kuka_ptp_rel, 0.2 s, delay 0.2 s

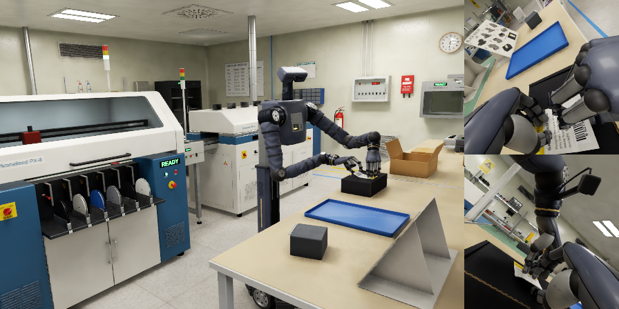R joints 13 7 -61 105 -64 -70 71, 502 29 951, 74 -5 -67, 67 -2 74, 18, tips 15 29 124, 24 62 125, 6 62 125, -10 40 62, -22 39 56. L joints 48 20 -47 85 64 -72 -28, 566 28 941, 1 -1 -100, -34 94 -1, 12, tips 16 -33 124, 21 -60 125, 4 -60 125, -12 -61 121, -28 -63 109. Torso joints 762. Base. Camera 1267 -1809 1428, -68 71 -19, 73 68 -3

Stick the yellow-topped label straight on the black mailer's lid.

R: PTP_REL {A1 -1.03, A2 -0.22, A3 -0.36, A4 1.64, A5 0.00, A6 -1.23, A7 -1.36}
R: GRIP(18.9)
R: SET_ring({ring_x 0.0, ring_y 0.0, ring_z 1.7})
R: SET_little({little_x -0.4, little_y -0.1, little_z 1.6})
L: GRIP(24.0)
L: SET_thumb({thumb_x -1.0, thumb_y -0.8, thumb_z 0.8})
L: SET_middle({middle_x -1.0, middle_y -0.5, middle_z 0.4})
